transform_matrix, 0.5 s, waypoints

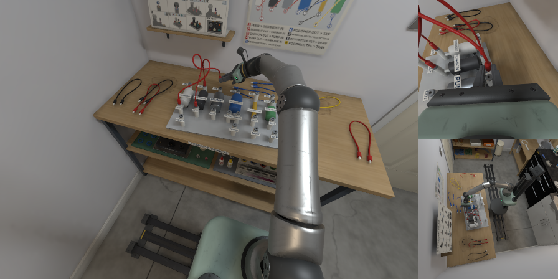R 734 350 929, 7 82 -56, 99 -10 -2, 14. Base. Camera 2 173 1423, 56 19 -80, 32 -95 0
matrix: 0.072 0.995 0.074 0.734 0.556 -0.102 0.825 0.350 0.828 -0.018 -0.561 0.929; gripper: 0.014
base: 0.000 0.000 0.000

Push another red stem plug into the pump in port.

matrix: 0.068 0.995 0.077 0.732 0.548 -0.101 0.830 0.347 0.833 -0.014 -0.552 0.924; gripper: 0.000
